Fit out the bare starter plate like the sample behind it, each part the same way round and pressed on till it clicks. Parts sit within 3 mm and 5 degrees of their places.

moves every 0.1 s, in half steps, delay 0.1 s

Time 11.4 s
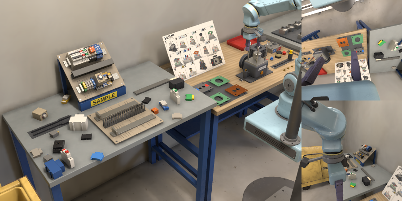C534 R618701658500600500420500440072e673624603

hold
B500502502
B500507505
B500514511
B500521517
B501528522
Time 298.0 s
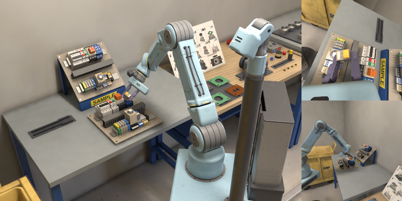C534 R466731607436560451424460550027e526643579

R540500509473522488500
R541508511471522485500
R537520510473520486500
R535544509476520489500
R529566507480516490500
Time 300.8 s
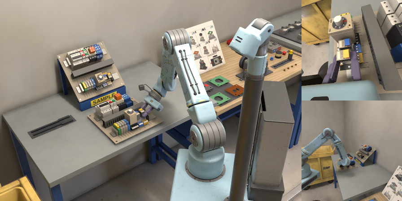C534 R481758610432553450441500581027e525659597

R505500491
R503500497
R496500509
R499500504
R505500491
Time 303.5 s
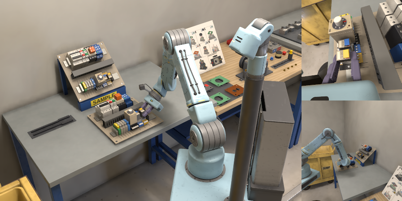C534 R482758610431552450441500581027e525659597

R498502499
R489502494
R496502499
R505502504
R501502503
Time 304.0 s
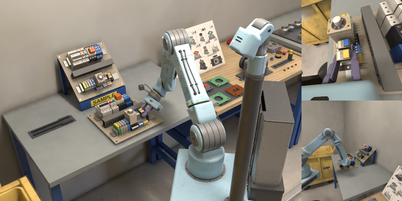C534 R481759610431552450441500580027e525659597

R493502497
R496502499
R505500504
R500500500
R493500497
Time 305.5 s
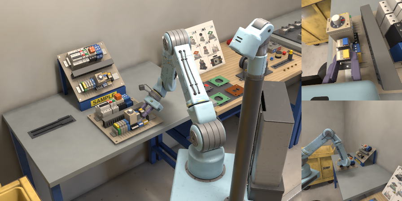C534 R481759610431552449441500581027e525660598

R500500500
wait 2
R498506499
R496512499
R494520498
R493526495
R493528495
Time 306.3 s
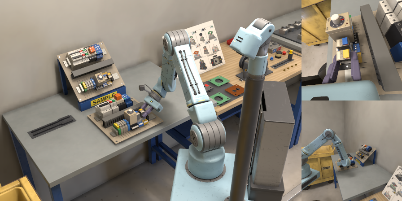C534 R481760610431551449441501581027e525661599

R493524497
R496512499
R499500502
R501496503503500499500
hold
hold
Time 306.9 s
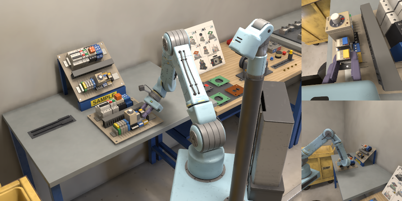C534 R481760610432553450441500581027e524660598

R501496503500500500511
hold
hold
hold
R501494503
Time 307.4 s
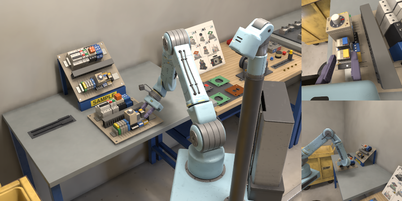C534 R482759611432553450441500581038e525660598

R507478511
R513458516
R519442518
R517432513
R509426505
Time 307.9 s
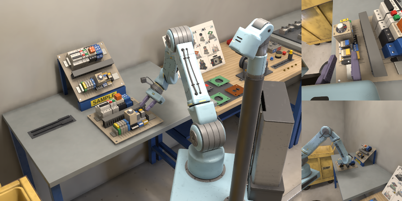C534 R485749614432553450441500581038e528655594

R500430500
R498444499
R500464500499500502500
R500484500
hold
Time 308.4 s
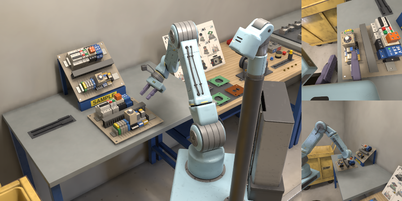C534 R485734614431553450441500581038e531647586

hold
hold
R511482506500500500533
R522462515
R527452519
R527452519
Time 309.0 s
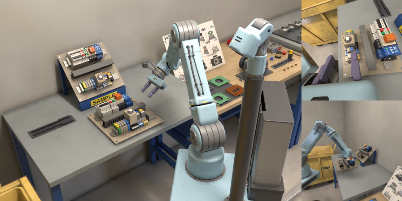C534 R487730616431553450441500581051e533645584

R525454518
R522460515
R512476509
hold
hold
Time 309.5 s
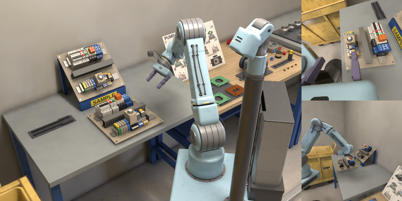C534 R493719620431553450441500581071e537642581

hold
hold
hold
hold
hold
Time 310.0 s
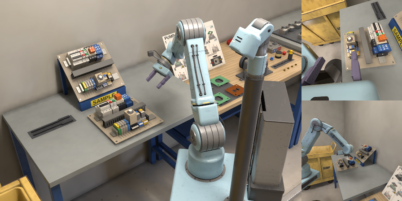C534 R493719620431553450441500581071e537642581

hold
hold
hold
hold
hold
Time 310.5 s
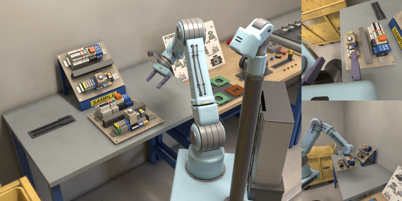C534 R493719620431553450441500581071e537642581

done
